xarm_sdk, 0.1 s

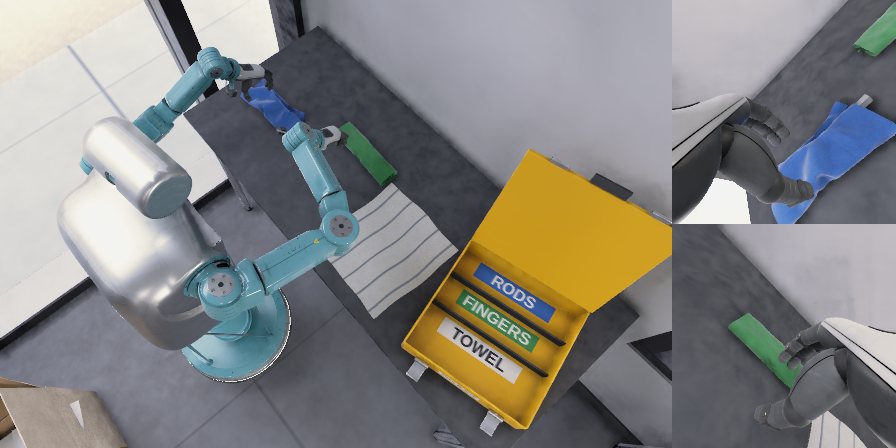R 582 -22 122, 0 0 -100, 100 -2 0, 60, tips 15 9 124, 21 84 125, 4 85 125. L 571 305 123, 0 0 -100, -100 10 0, 61, tips 15 -9 124, 21 -85 125, 4 -85 125. Base. Camera 117 -621 1339, 24 31 -92, 73 -69 -4
right.set_servo_cartesian([582.0, -22.1, 122.0, 179.9, 0.1, 88.9])
right.set_gripper_position(531)
right.move_thumb(15.0, 9.4, 124.4)
right.move_index(21.2, 84.1, 125.2)
right.move_middle(4.5, 84.6, 124.9)
left.set_servo_cartesian([571.5, 305.1, 123.1, -179.9, 0.2, -95.5])
left.set_gripper_position(537)
left.move_thumb(15.1, -9.0, 124.4)
left.move_index(21.4, -84.8, 125.1)
left.move_middle(4.4, -84.7, 125.1)
base.move(0.0, 0.0, 0.0)

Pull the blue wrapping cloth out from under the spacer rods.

right.set_servo_cartesian([581.6, -22.2, 122.5, 179.9, 0.1, 88.9])
right.set_gripper_position(535)
right.move_thumb(15.2, 9.1, 124.4)
right.move_index(21.1, 83.5, 125.2)
right.move_middle(4.4, 84.8, 124.8)
left.set_servo_cartesian([571.4, 290.1, 122.6, -179.9, 0.2, -95.5])
left.set_gripper_position(539)
left.move_thumb(15.1, -8.6, 124.7)
left.move_middle(4.7, -84.7, 124.8)
base.move(0.1, 12.9, 0.0)
